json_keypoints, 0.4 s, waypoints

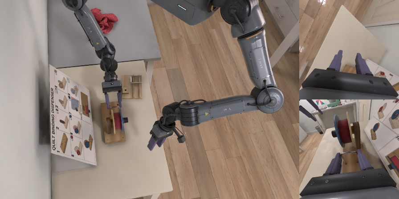R 378 -31 84, 58 70 -42, 77 -64 -1, 49. L 428 260 153, 42 1 -91, 87 -30 40, 42. Base. Camera 836 432 1299, -43 -25 -87, -63 77 9
{"right": {"points": [309.0, -114.8, 134.9, 351.6, -8.8, 84.6, 404.5, -52.4, 84.3]}, "left": {"points": [377.7, 258.7, 261.8, 454.8, 250.6, 165.2, 401.4, 269.3, 140.7]}, "base": [0.0, 0.0, 0.000]}

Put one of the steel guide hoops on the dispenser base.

{"right": {"points": [309.4, -115.1, 124.7, 356.1, -12.4, 74.3, 401.2, -49.7, 74.1]}, "left": {"points": [377.9, 258.7, 261.9, 455.0, 250.6, 165.3, 401.6, 269.3, 140.8]}, "base": [-0.1, 0.0, 0.000]}
